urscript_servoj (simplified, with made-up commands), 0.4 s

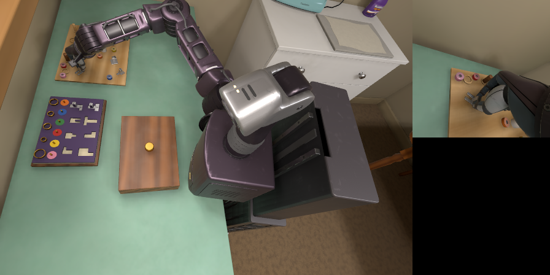R joints 108 59 -121 93 61 -59 75, 569 -347 827, 0 0 -100, 88 -48 0, 1, tips 13 30 105, 13 50 106, 5 37 62, -8 34 56, -18 33 50. Torso joints 524. Base. Camera 195 201 1490, -16 -47 -87, -97 -9 23
servoj([1.8779, 1.0278, -2.1155, 1.6306, 1.0587, -1.0263, 1.3091])
rq_move(253)
set_thumb([0.013, 0.030, 0.105])
set_index([0.013, 0.050, 0.106])
set_middle([0.005, 0.037, 0.062])
set_ring([-0.008, 0.034, 0.056])
set_little([-0.018, 0.033, 0.050])
set_torso([0.524])
set_base([0.000, 0.000, 0.0000])

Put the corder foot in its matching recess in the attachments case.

servoj([1.8950, 1.0312, -2.1072, 1.6353, 1.0763, -1.0399, 1.2856])
rq_move(255)
set_thumb([0.013, 0.032, 0.103])
set_index([0.013, 0.047, 0.105])
set_middle([0.005, 0.037, 0.059])
set_ring([-0.008, 0.035, 0.052])
set_little([-0.018, 0.033, 0.048])
set_base([0.000, 0.000, -0.0002])
